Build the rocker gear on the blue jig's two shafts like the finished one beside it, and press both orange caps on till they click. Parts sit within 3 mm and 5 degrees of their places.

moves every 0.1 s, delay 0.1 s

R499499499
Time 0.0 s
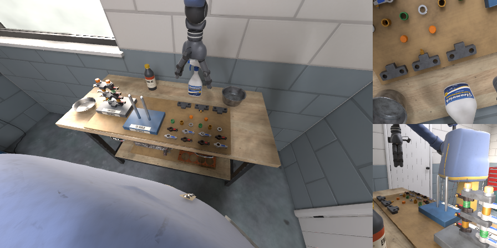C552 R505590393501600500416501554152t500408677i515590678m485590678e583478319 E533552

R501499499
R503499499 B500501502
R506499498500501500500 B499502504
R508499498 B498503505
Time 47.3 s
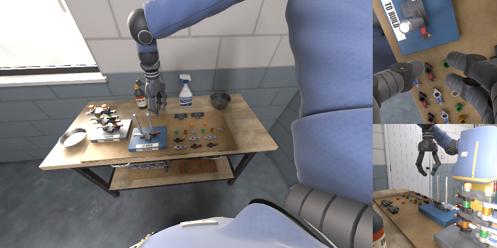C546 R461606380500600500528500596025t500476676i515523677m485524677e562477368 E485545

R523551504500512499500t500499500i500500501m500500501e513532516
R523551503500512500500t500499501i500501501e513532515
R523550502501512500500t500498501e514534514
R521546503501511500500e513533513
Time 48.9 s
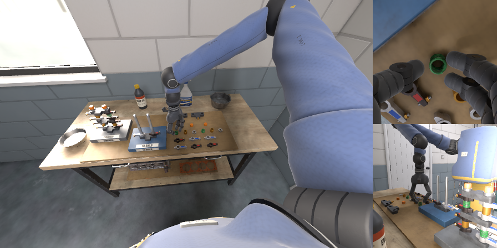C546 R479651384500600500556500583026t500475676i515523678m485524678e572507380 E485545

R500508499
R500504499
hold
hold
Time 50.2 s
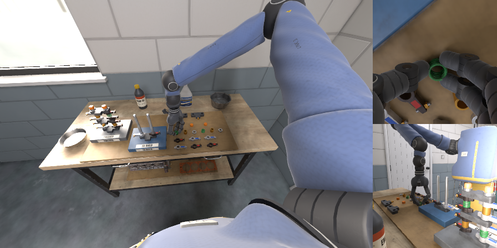C546 R479654384500600500556500583011t500483675i515515677m485518678e572510381 E485545

Rm500484493
Ri500486494
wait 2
R499491499
R499482499
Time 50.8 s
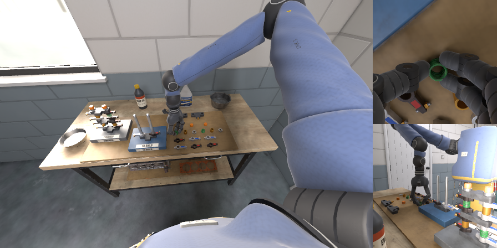C546 R479654384500600500556500583010t500483675i515515677m485517677e572510381 E485545

R497469498e504481493
R494458497500497500500e502474490
R488450496500493500500e498469488
R482447495500489499500
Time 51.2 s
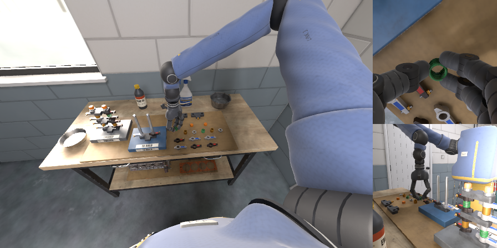C546 R478642383500600500555500584010t500483675i515515677m485517677e573502378 E485545

R478446495500486499500
R476447494500486500500
R477447494499486500500e488468484
R476448494499485500500
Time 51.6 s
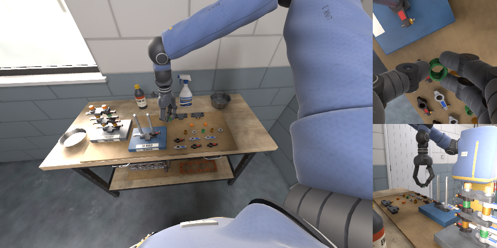C546 R470619382500600501538499593010t500483675i515515677m485517677e569487372 E485545

R470452492500484500500
R463458490500484499500
R454471489500484499500
R449483489500484500500
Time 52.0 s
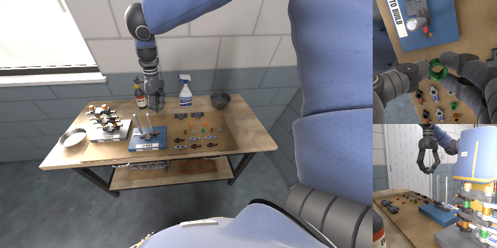C546 R457598379500600500515500599010t500483675i515515677m485517677e559474365 E485545

R452493489500487500500e457495496
R460498490500490500500
R471500492500492501500
R482500494500495501500
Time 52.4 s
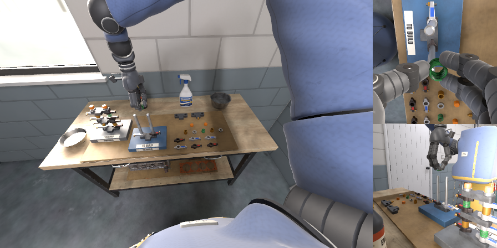C546 R437594375501600500495500600010t500483675i515515677m485517677e541470363 E485545

R492500497
hold
R499499499
hold
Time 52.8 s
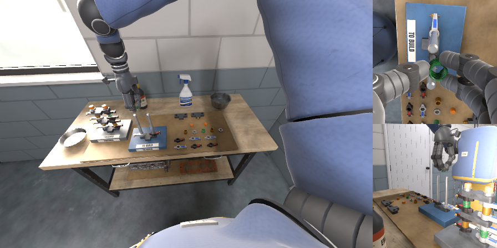C546 R433595374500600500491500600010t500483675i515515677m485517677e537471363 E485545

hold
hold
R494502496
R490507493501499500500
R490510493
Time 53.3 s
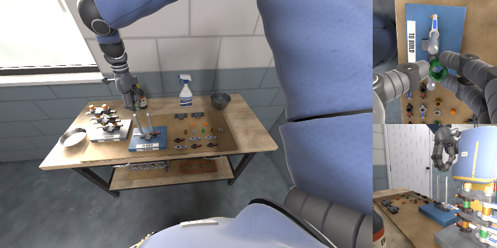C546 R432595373500600500491500600010t500483675i515515677m485517677e536471363 E485545

R493510494500500500500
R497510497
R499510498
R499513499
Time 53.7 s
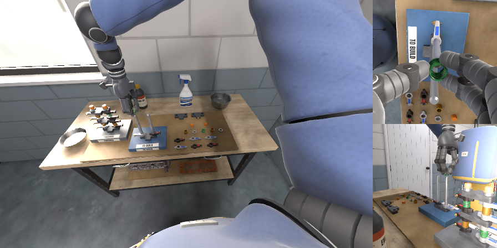C546 R429600371500600500490500600010t500483675i515515677m485517677e532474364 E485545

R499516499500500499500
R498520498501500495500
R497524498501500490500
R496526498502500487500
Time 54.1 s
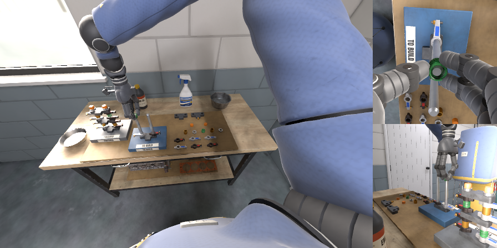C546 R429607371503600500490500600010t500483675i515515677m485517677e527477365 E485545

R496526498502500486500
R497526498502500486500t500518492i500488495m500484493
R498528499502500486500
R498530499502500489500
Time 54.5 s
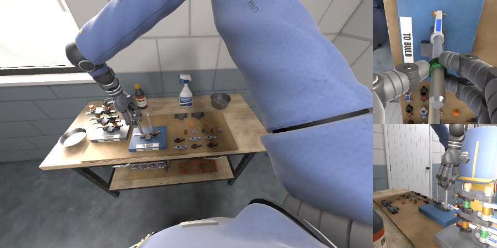C546 R428619371523597502490500600010t500483675i515514676m485517677e506481362 E485545

R499531498501500493500
R500529499
R500526499500500498500
R501520499
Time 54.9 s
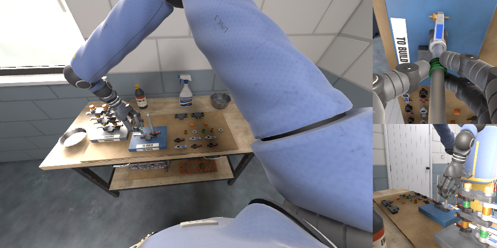C546 R428631372533594503490500600010t500483675i515515676m485517678e493490361 E485545

R500514499t500513495i500491497m500487495
Rt500505498i500497499m500496498
R500502499t500499500i500501500m500501500
Rt500498500i500502500m500502500
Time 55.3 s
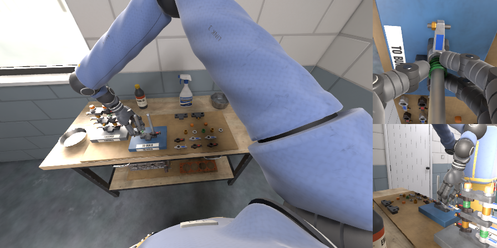C546 R428637371534594503490500600011t500483675i515515676m485518678e491494362 E485545

Rt500497500i500503500m500503500
Rt500497500i500503500
Ri500503500
R500498498i500503500m500502499
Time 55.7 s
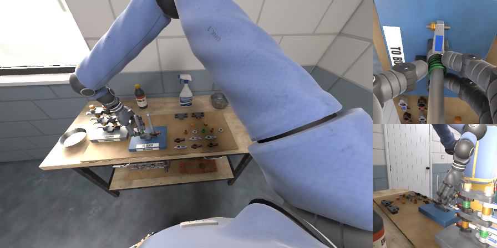C546 R428638371534594503490500600018t500479675i515518676m485521678e491494362 E485545

Rt500498501i500503501m500502500
Rt500498501i500503501
Rt500497501i500503501
Ri500502501
hold
R500498499
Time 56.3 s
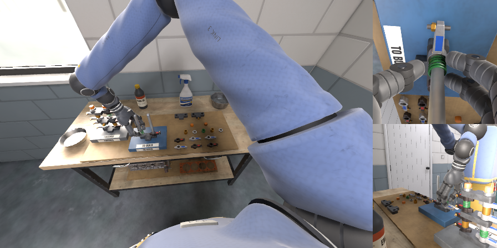C546 R428638371534594503490500600025t500476676i515523678m485523678e491494362 E485545

R500491499
R499482500
R499470501500500502500e511480495
R500461502500500506500e524472496
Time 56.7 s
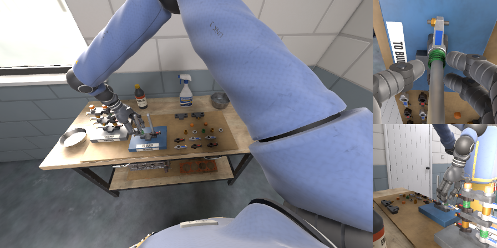C546 R428633371534594503490500600025t500475676i515523678m485523678e492492361 E485545

R502458501499500512500e544469502
R503460499498500517500e563475510
R503458499498500519500e571482514
R503453500498500517500e566484509
